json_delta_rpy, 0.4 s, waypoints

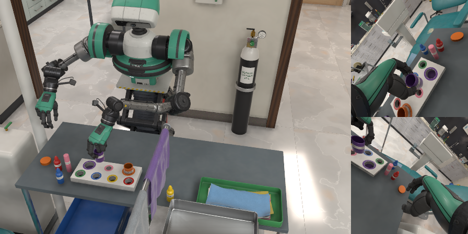R 492 -287 160, 0 0 -100, 100 0 0, 40, tips 15 19 125, 24 74 125, 6 75 125, -10 40 66, -21 39 59. L 596 -32 119, 0 1 -100, -90 44 0, 32, tips 15 -22 124, 24 -70 125, 7 -68 125, -10 -42 56, -22 -42 51. Base. Camera 1620 497 1115, -79 -16 -59, -20 98 1

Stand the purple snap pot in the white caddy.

{"right": {"position": {"x": -0.2, "y": -0.5, "z": 0.1}, "rotation": {"roll": 0.3, "pitch": -0.7, "yaw": 0.0}, "grip": 0.41, "thumb": {"thumb_x": -0.2, "thumb_y": -0.8, "thumb_z": 0.0}, "index": {"index_x": 0.0, "index_y": 0.8, "index_z": 0.0}, "middle": {"middle_x": 0.0, "middle_y": -0.1, "middle_z": 0.0}, "ring": {"ring_x": -0.1, "ring_y": 0.7, "ring_z": 0.4}, "little": {"little_x": 0.0, "little_y": -0.7, "little_z": 1.0}}, "left": {"position": {"x": -0.8, "y": -46.1, "z": -20.0}, "rotation": {"roll": 0.0, "pitch": -0.4, "yaw": -3.0}, "grip": 0.18, "thumb": {"thumb_x": 1.1, "thumb_y": -13.6, "thumb_z": -3.0}, "index": {"index_x": -1.1, "index_y": 7.7, "index_z": -1.7}, "middle": {"middle_x": -0.2, "middle_y": 5.2, "middle_z": -1.8}, "ring": {"ring_x": -0.2, "ring_y": -0.3, "ring_z": -0.2}, "little": {"little_x": 0.5, "little_y": 0.3, "little_z": -0.2}}, "base": {"forward": 0.0, "left": -0.4, "turn_left": 0.0}}
